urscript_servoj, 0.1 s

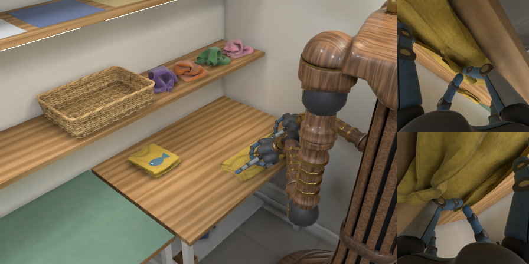R joints -11 -18 21 113 14 -55 -12, 579 -342 32, 67 1 -75, 75 1 67, 5, tips 0 -14 177, 134 0 166, 0 11 176, -134 0 167. L joints -59 -7 8 106 -32 -73 55, 526 -64 39, 67 1 -74, -74 -1 -67, 5, tips 0 13 177, 137 0 165, 0 -11 176, -136 0 165. Torso joints 461. Base. Camera -354 1167 1196, 60 -58 -55, -71 -70 -3
servoj([-0.1930, -0.3217, 0.3736, 1.9765, 0.2480, -0.9548, -0.2019]) # right
rq_move(248) # right
set_thumb([0.000, -0.014, 0.177]) # right
set_index([0.134, 0.000, 0.166]) # right
set_middle([0.000, 0.011, 0.176]) # right
set_ring([-0.134, 0.000, 0.167]) # right
servoj([-1.0352, -0.1262, 0.1432, 1.8470, -0.5657, -1.2717, 0.9583]) # left
rq_move(248) # left
set_thumb([0.000, 0.013, 0.177]) # left
set_index([0.137, 0.000, 0.165]) # left
set_middle([0.000, -0.011, 0.176]) # left
set_ring([-0.136, 0.000, 0.165]) # left
set_torso([0.461])
set_base([0.000, 0.000, 0.0000])

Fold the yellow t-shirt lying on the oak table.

servoj([-0.1917, -0.3280, 0.3730, 1.9881, 0.2492, -0.9602, -0.1999]) # right
rq_move(217) # right
set_thumb([0.000, -0.025, 0.179]) # right
set_index([0.146, 0.000, 0.157]) # right
set_middle([0.000, 0.025, 0.179]) # right
set_ring([-0.146, 0.000, 0.158]) # right
servoj([-1.0369, -0.1294, 0.1392, 1.8508, -0.5686, -1.2761, 0.9628]) # left
rq_move(215) # left
set_thumb([0.000, 0.025, 0.179]) # left
set_index([0.146, 0.000, 0.157]) # left
set_middle([0.000, -0.025, 0.178]) # left
set_ring([-0.146, 0.000, 0.157]) # left
set_base([0.000, 0.000, -0.0003])
